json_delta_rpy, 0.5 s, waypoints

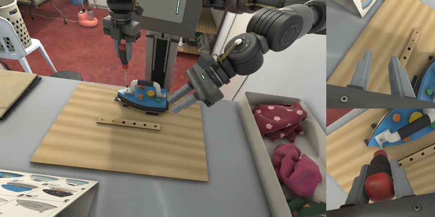R 410 -73 1035, 0 0 -100, 17 98 0, 29. L 605 141 1039, 30 -64 -71, -91 -42 0, 26. Camera 917 126 1367, -66 -3 -75, -17 98 11

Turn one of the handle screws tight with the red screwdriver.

{"right": {"position": {"x": 0.5, "y": -0.3, "z": -15.8}, "rotation": {"roll": -0.2, "pitch": 0.2, "yaw": 10.8}, "grip": 0.00}, "left": {"position": {"x": 0.1, "y": 0.4, "z": -0.3}}}
